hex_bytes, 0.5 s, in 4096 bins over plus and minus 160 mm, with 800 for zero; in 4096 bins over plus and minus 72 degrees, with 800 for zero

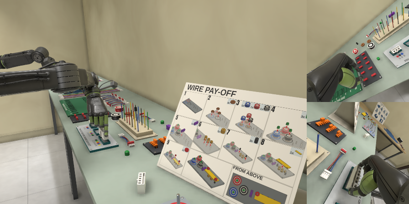R -225 366 1018, 0 100 0, 42 0 -91, 52, tips 15 2 124, 15 92 127, 6 45 63, -10 43 56, -22 42 51. L -456 255 1338, 2 100 1, -90 2 -44, 6, tips 15 -32 124, 16 -61 125, 6 -44 74, -10 -40 66, -22 -39 60. Base. Camera 424, -1 24 97, 100 5 0

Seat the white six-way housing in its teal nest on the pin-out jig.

7F87F98268008008009DE800800800800800800800800800800800800800800800800800800800800800EFB800800800800800800800800800800800800800800800800800800
